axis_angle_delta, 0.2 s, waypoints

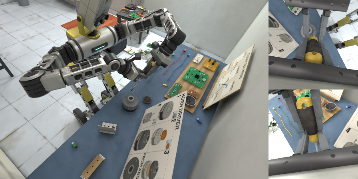R 441 24 1001, 31 75 -59, 93 -37 2, 25. L 449 44 1020, -19 -51 -84, -87 49 -10, 32. Base. Camera 749 -440 1538, -39 51 -77, 71 69 10

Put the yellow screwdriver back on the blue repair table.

right position: 0.0 0.0 0.0; rotation: 0.69 -0.55 -0.48 0.1; gripper: 1.4
left position: 0.0 -0.1 0.0; rotation: -0.52 -0.56 0.65 0.1; gripper: 6.0
base: 0.0 0.0 0.0
